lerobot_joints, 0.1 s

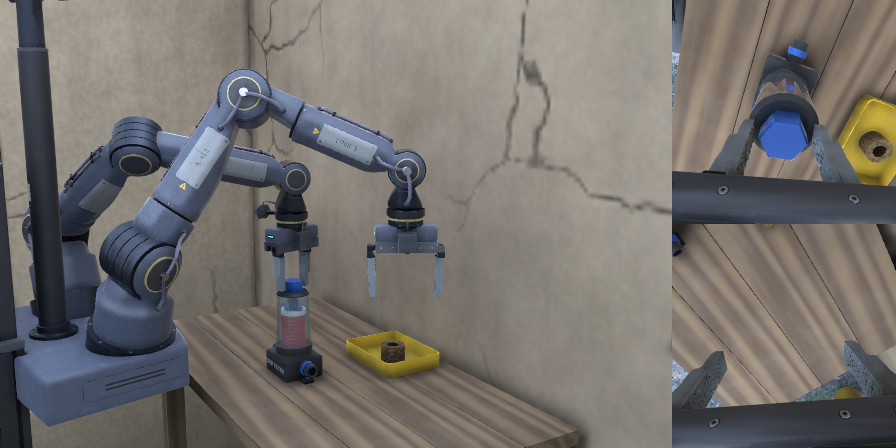R joints -10 34 -59 81 15 67 87, 452 -470 236, 0 0 -100, 75 -66 0, 110. L joints 102 -76 117 71 47 77 -66, 412 -182 201, 0 0 -100, 100 5 0, 53. Torso joints 559. Base. Camera -491 -1358 589, 65 74 -18, 75 -66 -1
{"right_j1.pos": -10.2, "right_j2.pos": 34.0, "right_j3.pos": -59.1, "right_j4.pos": 80.7, "right_j5.pos": 14.6, "right_j6.pos": 66.6, "right_j7.pos": 86.8, "right_grip.pos": 100, "left_j1.pos": 101.6, "left_j2.pos": -75.9, "left_j3.pos": 117.1, "left_j4.pos": 70.7, "left_j5.pos": 46.6, "left_j6.pos": 76.6, "left_j7.pos": -66.2, "left_grip.pos": 49, "t1.pos": 558.8, "forward.pos": 0.0, "left.pos": 0.0, "turn_left.pos": 0.0}

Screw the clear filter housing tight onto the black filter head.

{"right_j1.pos": -10.2, "right_j2.pos": 34.1, "right_j3.pos": -59.0, "right_j4.pos": 80.7, "right_j5.pos": 14.6, "right_j6.pos": 66.5, "right_j7.pos": 86.7, "right_grip.pos": 100, "left_j1.pos": 101.5, "left_j2.pos": -76.6, "left_j3.pos": 116.2, "left_j4.pos": 70.5, "left_j5.pos": 47.6, "left_j6.pos": 77.2, "left_j7.pos": -36.1, "left_grip.pos": 49, "t1.pos": 559.4, "forward.pos": 0.0, "left.pos": 0.2, "turn_left.pos": 0.0}
